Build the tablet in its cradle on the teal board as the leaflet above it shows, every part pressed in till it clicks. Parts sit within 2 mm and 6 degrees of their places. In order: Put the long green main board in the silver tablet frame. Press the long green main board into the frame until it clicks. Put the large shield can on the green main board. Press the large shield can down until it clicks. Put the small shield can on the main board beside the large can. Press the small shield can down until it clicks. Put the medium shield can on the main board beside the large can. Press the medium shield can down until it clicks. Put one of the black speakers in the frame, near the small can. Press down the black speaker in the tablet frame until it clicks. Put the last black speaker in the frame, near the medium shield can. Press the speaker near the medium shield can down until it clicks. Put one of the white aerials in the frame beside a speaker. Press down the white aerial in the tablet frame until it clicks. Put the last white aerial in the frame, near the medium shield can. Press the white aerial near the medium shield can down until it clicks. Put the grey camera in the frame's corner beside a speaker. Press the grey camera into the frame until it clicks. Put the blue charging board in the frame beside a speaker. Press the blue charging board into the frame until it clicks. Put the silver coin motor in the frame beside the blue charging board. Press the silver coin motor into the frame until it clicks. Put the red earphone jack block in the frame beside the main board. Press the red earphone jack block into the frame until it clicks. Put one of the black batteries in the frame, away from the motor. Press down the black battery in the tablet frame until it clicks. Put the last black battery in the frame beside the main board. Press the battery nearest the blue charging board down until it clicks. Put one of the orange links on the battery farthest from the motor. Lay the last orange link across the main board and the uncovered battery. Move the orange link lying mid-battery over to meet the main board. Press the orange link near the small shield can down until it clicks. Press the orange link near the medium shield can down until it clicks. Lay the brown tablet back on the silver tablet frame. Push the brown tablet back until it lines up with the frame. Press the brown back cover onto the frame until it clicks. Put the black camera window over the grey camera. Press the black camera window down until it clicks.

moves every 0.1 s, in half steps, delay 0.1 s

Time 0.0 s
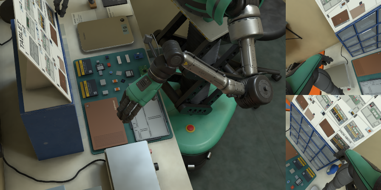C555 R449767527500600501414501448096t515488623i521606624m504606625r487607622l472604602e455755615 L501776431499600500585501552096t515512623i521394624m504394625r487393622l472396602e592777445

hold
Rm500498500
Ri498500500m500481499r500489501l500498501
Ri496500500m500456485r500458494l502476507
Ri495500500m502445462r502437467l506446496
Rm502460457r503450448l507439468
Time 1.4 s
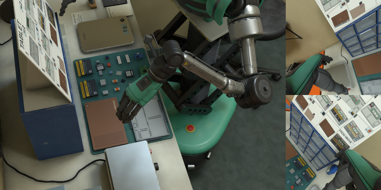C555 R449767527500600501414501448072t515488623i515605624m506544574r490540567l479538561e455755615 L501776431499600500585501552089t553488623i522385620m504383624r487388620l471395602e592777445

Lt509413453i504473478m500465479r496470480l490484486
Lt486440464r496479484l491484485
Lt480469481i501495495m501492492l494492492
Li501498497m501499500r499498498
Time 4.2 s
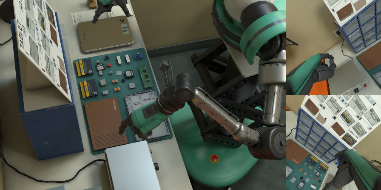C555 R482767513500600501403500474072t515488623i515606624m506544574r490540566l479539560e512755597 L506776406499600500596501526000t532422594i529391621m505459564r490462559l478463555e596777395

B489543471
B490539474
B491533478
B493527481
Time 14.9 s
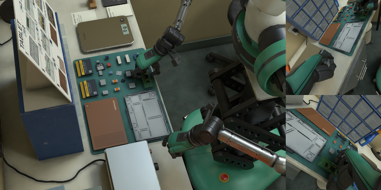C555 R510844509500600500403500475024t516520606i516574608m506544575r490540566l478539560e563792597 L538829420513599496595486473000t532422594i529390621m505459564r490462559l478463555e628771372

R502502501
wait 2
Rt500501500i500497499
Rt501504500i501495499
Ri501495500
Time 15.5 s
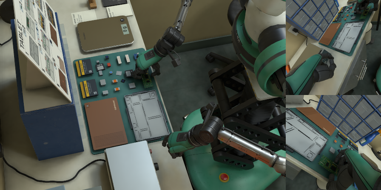C555 R511844509500600500403500476021t516521606i517571607m506544575r490540566l478539560e563792597 L538829420513599496595486473000t532422594i529390621m505459564r490462559l478463555e628771372

Rt501504500i501495500
Ri500495500
Rt499500500i500499499m500500499l500500499
R500500500t500500499i500499499m500500497r500500497l501500498
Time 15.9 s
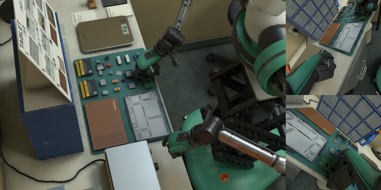C555 R511844509500600500403500475018t517523606i517568607m506544574r490540566l478539559e563792597 L538829420513599496595486473000t532422594i529390621m505459564r490462559l478463555e628771372

R500496500t500503499i500497499l501500497e494494500
R500490500m500500497r500500497
R500480500m500500497r500501498l500501498
R500476500
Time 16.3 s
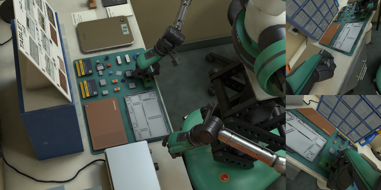C555 R511842509500600500403500476017t517524606i517568608m506544571r490540562l479539557e562791597 L538829420513599496595486473000t532422594i529390621m505459564r490462559l478463555e628771372

R500482500
hold
hold
hold
R496494468t500501499m500500499r500500499l500500499
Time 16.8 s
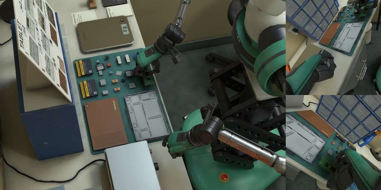C555 R511840509500600500403500476017t517524606i517568608m506544569r490541562l479540556e562791597 L538829420513599496595486473000t532422594i529390621m505459564r490462559l478463555e628771372

R491488435
R489490410
R488496401e459536408
R489500397e461528402
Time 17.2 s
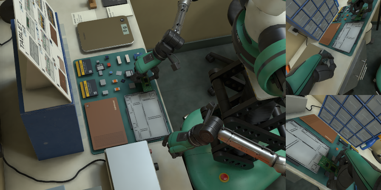C555 R509839495500600500403500476017t517524606i517568608m506544568r490541561l478540555e555799581 L538829420513599496595486473000t532422594i529390621m505459564r490462559l478463555e628771372

R488502399500500500500e467522402
R490506400e475516402
R491510404e480510407
R493514421
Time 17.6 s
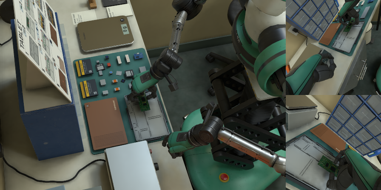C555 R506840474500600500403501475017t517524606i517568608m506544568r490541561l478540555e549802560 L538829420513599496595486473000t532422594i529390621m505459564r490462559l478463555e628771372

R494518445
R495512472 L500498500
hold
hold
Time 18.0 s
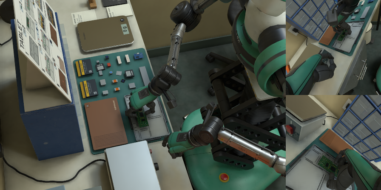C555 R505843463500600500403500475017t517524606i517568608m506544568r490541561l478540555e548803553 L538829419513599496595486473000t532422594i529390621m505459564r490462559l478463555e628771372

hold
R499506502
R498510501
R498510501
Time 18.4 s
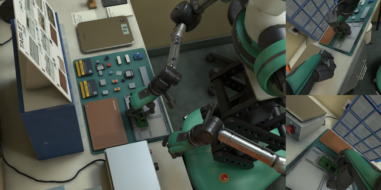C555 R505844464500600500403500475017t517524606i517568608m506544568r490541561l478540555e548803553 L538829419513599496595486473000t532422594i529390621m505459564r490462559l478463555e628771372

R500506500
hold
hold
R501502498500498500500t500501500i501497499 L499500502500502500500
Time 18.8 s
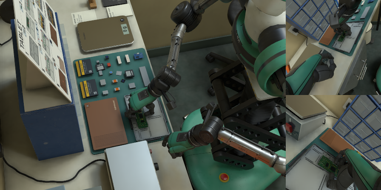C555 R504845464500600500403500476017t517524606i517568608m506544568r490541561l478540555e549803553 L538829419513599496595486473000t532422594i529390621m505459564r490462559l478463555e628771372

Ri500499500
Rt500499500i500501500 L499500502
R502500501t500498500i500502500 L498500506
R502490501t500497500i500503500 L492500531
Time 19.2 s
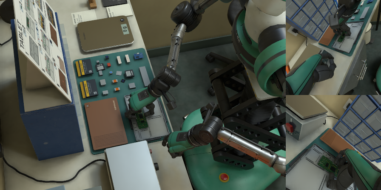C555 R505845464500600500403500475018t517523607i517569608m506544568r490541561l478540555e549803553 L538829420513599496595486472000t532422594i529390621m505459564r490462559l478463555e627771372

R497478503501498498500t500497500i500503500 L483500555
R481474518500484500500i499503500m500500502r500500502l500500501 L472500571
R465480536500468500500m500500504l500500502 L463502581500500500500
R453486549500450500500m500500504r500499503 L458502584
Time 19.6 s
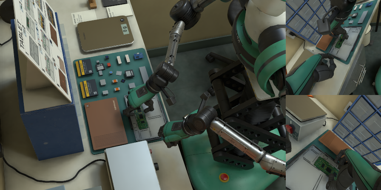C555 R500840468500600500409500459023t517520607i516573608m506544571r490541563l478540557e547801559 L531829436514599496595486472000t532422594i529390621m505459564r490462559l478463555e616784376

R447490556501438498500m500500503r500500502l500500502 L452504582
R443492557498432499500m500500502r500500502e477446575 L450508577
R443494557498430499500r500500502e477444562 L449512571
R444494559498430499500l501500501 L458516553
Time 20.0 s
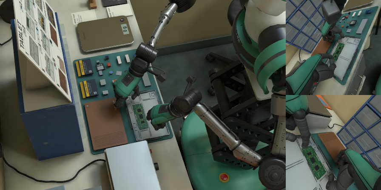C555 R490839479500600501434501425023t517520607i516573608m506544574r490540565l478540558e542791573 L522831450514599496595486472000t532422594i529390621m505459564r490462559l478463555e600799390

R445494557498430499500 L470520535
R443494557498432499500 L485514519
R443496557498432499500l500499501
R445498555498430499500 L500500500
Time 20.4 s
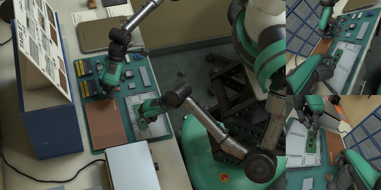C555 R478839491500600500479501402023t517520607i516573608m506544574r490540566l479540559e538783575 L518834455514599496595486472000t532422594i529390621m505459564r490462559l478463555e596802395

R448500552498432499500
R459504543500442500500
R471508531500456500500
R485506519500476500500
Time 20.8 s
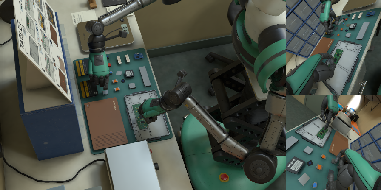C555 R468840501501600499523499403023t517520607i516573608m506544574r490540566l479539560e532780564 L518834455513599496595486472000t532422594i529390621m505459564r490462559l478463555e596802395

hold
hold
hold
R498510501t500503500i500497500 L501512498
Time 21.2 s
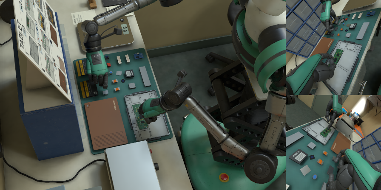C555 R468840502501600500524499403023t517520607i516573608m506544574r490540566l479539560e531779562 L518834455513599496595486472000t532422594i529390621m505459564r490462559l478463555e596802394

R498522501502500501500t499502499i500498499 L501526498
R499522502t500503499i501497499m500500498r500500498l500501498 L500526500
R499514502t500503500i500497500m500500501r499500500l501500500 L500518500
Rt500501500i500498500m500500499r500500499l501500500 L502510501
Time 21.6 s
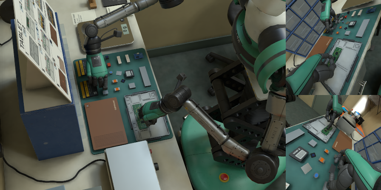C555 R468844502501600500524500403018t517524606i517570607m506544573r490540565l479539559e531780560 L518839455513599496595486472000t532422594i529390621m505459564r490462559l478463555e597803395

Rm500500501r500500501l500500501
Ri500499500
Rt500501500i500498500m500500499r500500499l500500499
Rt501504500i500497500m500500501r500500501l501500500 L502504501
R500500500i501496500m500500501r500500501 L502512501
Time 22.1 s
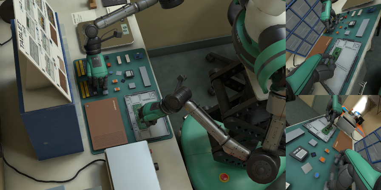C555 R468844502501600500524500403015t517525606i517567607m506543573r490540565l479539559e531780560 L518839455513599497595487472000t532422594i529390621m505459564r490462559l478463555e598803395

Rt501504500r500500501l500500501 L502520501
Ri500498500 L504528499
Rt500499500 L504536499i501500501
Rt500501499i500497498m500500498r500500498l500500498 Li501501501
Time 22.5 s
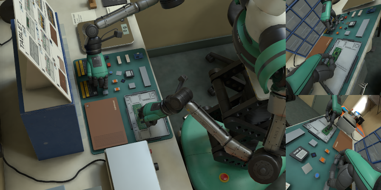C555 R468844502500600500524500403011t518528606i518565608m506543574r490540566l479539560e531780560 L518840455509600498596490472000t532422594i528390621m505459564r490462559l478463555e600803394

Ri501496498m500500497r500500497 L502530499i501500501
Rt500503499i501496499m500500497r500500497l501500497 L500512500i502501500
Rt500503499m500500497r500500497 L498496499i502500500
R496496501m500500497r500500497l501501498 L498494501i502500500
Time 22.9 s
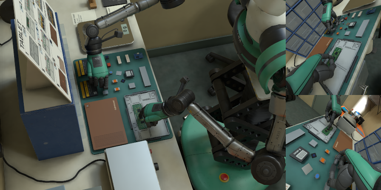C555 R468844502500600500524500403011t518528606i518565608m506543571r490540563l479539557e531780560 L518840455509600498596491472000t532422594i528389621m505459564r490462559l478463555e599803394

R498490501m500500497r500500497l500500498 Li501501500
R500480500i500495498m500500497r500500497l500500498 Li501500500
R502476501
R500484500m500500497r500501498l500501498 Li501501500
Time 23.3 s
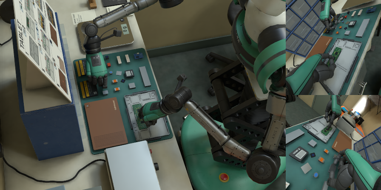C555 R468840502500600500524500403011t518528607i517565608m506544567r490540560l479540554e531779561 L518839455513599497595487472000t532422594i529389621m505459564r490462559l478463555e598803395

hold
R500500500
Rm500501499r499501499l500501499
R505498497 L500498500i500502501
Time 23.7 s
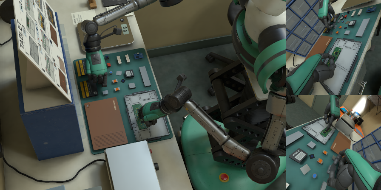C555 R468840502501600500524500403012t518528607i517565608m506544565r490541558l478541552e531779562 L518839455513599496595486472000t532422594i530389621m505459564r490462559l478463555e598803395

R522494479 L500484500
R541490457 L503470497
R556492441 L518464480i499500500
R566496435 L534466460
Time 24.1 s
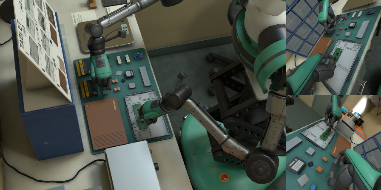C555 R477838492500600501524500403012t518528607i517565608m506545564r490541558l478541552e533781564 L520833452513599496595486472000t532422594i529391622m505459564r490462559l478463555e598802393

R569498432e508512508 L547474442i500499500
R569500430 L551482429i500499500
R567502431 L550488423
R566506433 L546492422
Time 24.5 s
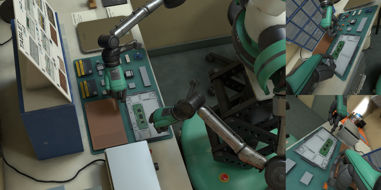C555 R491839477500600501524500403012t518528607i517565608m506545564r490541558l478541552e534784564 L531829437513599496595487472000t532422594i529390622m505459564r490462559l478463555e611790380

R563510436 L540494422
R558510439 L534496422
R552512448 L527498431e535380462
R540516459 L519500447e528422483
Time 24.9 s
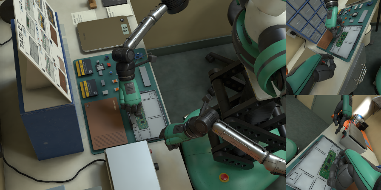C555 R502841466501600501524500403012t518528607i517565608m506545564r490541558l478541552e535788560 L537829423513599496595487472000t532422594i529390622m505459564r490462559l478463555e622766369

R523514475 L511500468e522468496
L504498485
hold
hold
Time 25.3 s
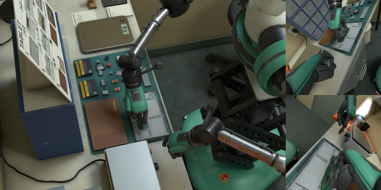C555 R505843463501600500524500403012t518528607i517565608m506545564r490541558l478541552e536789559 L538829419513599496595486472000t532422594i529390622m505459564r490462559l478463555e625762369

R499504502
R499510502
R499510502
R502506501
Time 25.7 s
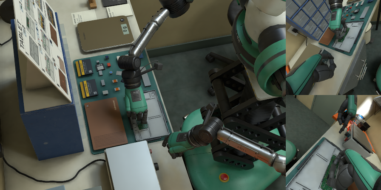C555 R505844464501600500524500403012t518528607i518564608m506545564r490541558l478541552e536789558 L538829419513599496595486472000t532422594i529390622m505459564r490462559l478463555e625762369

hold
R500500500499500502500
R500500500
hold
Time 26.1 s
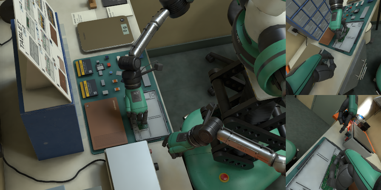C555 R505844463500600500524500403012t518528607i517565608m506545564r490541558l478541552e536789559 L538829419513599496595486472000t532422594i529390622m505459564r490462559l478463555e625762369

Rt499502499i501497499r500501500 L500500500
Rt499501500i500499500
Rt500499500i500501500r500499500 L499500504
Rt500498500r500499500 L496500515
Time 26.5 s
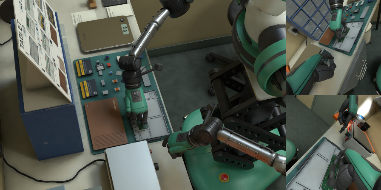C555 R505844463500600500524500403012t518528607i518565608m506545564r490541558l478541552e537789559 L538829420513599496595486472000t532422594i529390622m505459564r490462559l478463555e624761369

Rt500497500i499502500 L491500518498500501500e439414481
Ri500504500m500499504r500500503l500498502 L490498520e406362487
R500500500i500503500m500500506r500500504l501498503 L493500527e409378500
R500496500m500500506l501498503 L489502539502500499500e418430511
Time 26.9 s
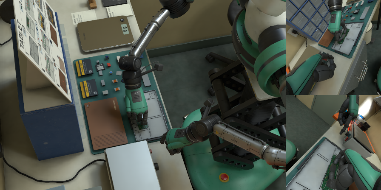C555 R505845463500600500524500403016t518525607i517568608m506544568r490541560l478540554e537789559 L536829424513599495595486472000t532422594i529390622m505459564r490462559l478463555e608739367

R502486501m500500506r500500502l500500505 L479500554e402450523
R495476505r500500502l500500504 L468502570500500500500e380456536
R471474523r500500502 L459504580
R448478540m500500501r500500502 L453504580
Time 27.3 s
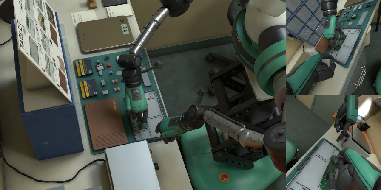C555 R501840467500600500524500403017t518525607i517569608m506544574r490541563l478539559e536788560 L529830441514599495595485471000t532422594i529390622m505459564r490462559l478463555e584730374

R434486550r500500502 L450508576
R427488555r500500502l500500501 L451512565
R424492558 L460516549
R424494558 L471516529
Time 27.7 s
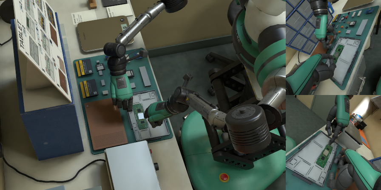C555 R487838477500600500524500403017t518525607i517569608m506544574r490541565l478539560e534784561 L521832453514599495595485471000t532422594i529390622m505459564r490462559l478463555e566730385

R426498557 L486510513
R432500552r500499501
R445504543
R460508531
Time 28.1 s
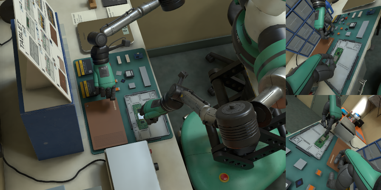C555 R472839489500600500524500403017t518525607i517569608m506544574r490540566l478539560e531781558 L519834455514599496595486471000t532422594i529390622m505459564r490462559l478463555e564731387

R482506514500500500500
hold
hold
R499512502502500501500t500504500i500496500 L501510504500504500500
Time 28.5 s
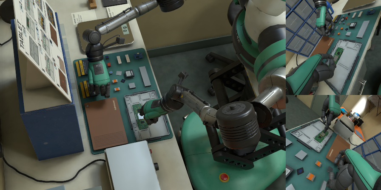C555 R471839490500600500524500403017t518525607i517569608m506544574r490540566l478539560e531780556 L519834455513599496595486471000t532422594i529390622m505459564r490462559l478463555e564732387

R498526501t500502499i500498499r500500499 L500522506500506500500
R498526499t500504498i501496498m500500497r500500497l501500498 L501524504500506500500
R501514498t500503500i500497500m500500501r500501500l501500500 L499518502
R502506501t499500500i500498500m500500501r500501500l501500500
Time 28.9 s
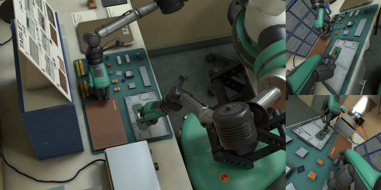C555 R470844490500600500524500403010t518529606i518565607m506544573r490540565l479539559e531781554 L519838456513599495594486468000t532422594i529390622m505459564r490462559l478463555e562734388

Rt500499501i500499501r500500501l500500501
Rt500499500i500499500
Rt500503499i500497499m500500498r500500499l500500499
Rt500504500i500497500m500500501r500500501l501500500 Li501500499
Rt500504500i500496500m500500501r500500501l501500500 L502504501501494498500
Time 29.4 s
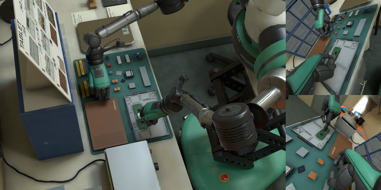C555 R470844490500600500524500403008t517530606i518563607m506543573r490540565l479539559e531781554 L519838456513599495594487468000t532422594i528390622m505459564r490462559l478463555e562735388

Rt500503501m500500501r500500501l500500501 L501504502501490498500
Rt500503500i500498500 L501502502498490499500i500501500
Rt500501500i500499500 L499502502498490499500i500500501
Rt500500499i500497499m500500499r500500499l500500499
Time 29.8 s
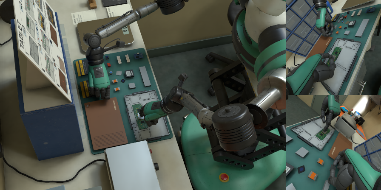C555 R470844490500600500524500403004t517533607i518560608m506543574r490540566l479539560e531781554 L519838456513599496596487473000t532422594i530390621m505459564r490462559l478463555e562736388

Rt501501498i501496498m500500497r500500497l501500497 L500504500i499500500
Rm500500497 L501512498
Rt501503498i501495498m500500497r500500497l501500497 L502522499i498499500e489504509
R498496499t500503499m500500497r500500497l500500497 L504530499i498499500e483502516
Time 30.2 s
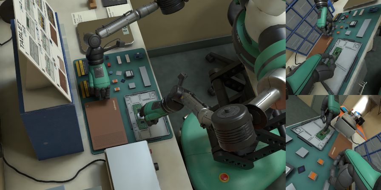C555 R471844490500600500524500403004t518533606i518560608m506543571r490540563l479539557e531781554 L519839457511599497596489475000t532422594i529392621m505459564r490462559l478463555e561736388

R498490499m500500497r500500497 L505536497e480504519
R496482499m500500497r500500497l500500498e495490511 L504534495i500498499e480502519
R496480501e494490513 L502530494
R494486500m500500497r500501498l500501498e495494509 L499512496i501500500
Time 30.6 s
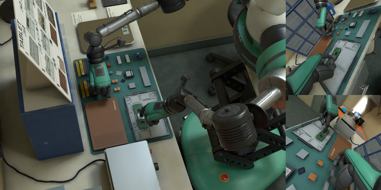C555 R471841490500600500524500403004t518532607i518559608m506543568r490540560l479539554e530779556 L519840457507600499596493474000t532422594i528391621m505459564r490462559l478463555e561737388

L499496496i501501501
L499494498i500501501
Rm500501499r499501499l500501499 Li500500501
Li500498500
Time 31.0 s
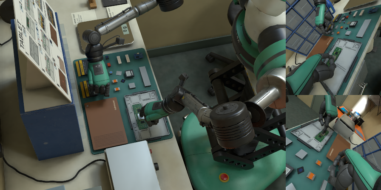C555 R470840490500600500524500403004t518532607i518559608m506543565r490541558l479540553e530779556 L519839457511599497596488475000t532422594i529392622m505459564r490462559l478463555e560734389

hold
Li500498499
Li500498499
R514498487 L500494500
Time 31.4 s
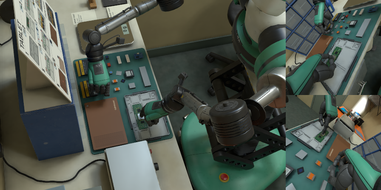C555 R470840490500600500524500403004t518532607i518559608m506544564r490541558l478541552e530779556 L519838457513599497596487475000t532422594i529390622m505459564r490462559l478463555e560733390

R539492465 L500480500i500499500
R558490447 L510468486
R571492437 L528464464i500502500
R579498431 L543468441501502498500
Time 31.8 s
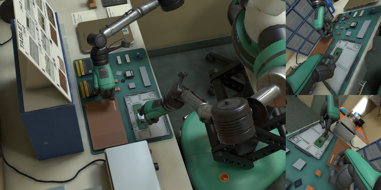C555 R481838480500600500524500403004t518532607i518559608m506544564r490541558l478541552e532782559 L522833453513599496596487475000t532422594i529389621m505459564r490462559l478463555e565729386

R582502427 L552478423i500501500
R580508427e507514491 L552486415500502500500
R580510429 L550490410500502500500
R569514438 L544494408499504498500e615494459
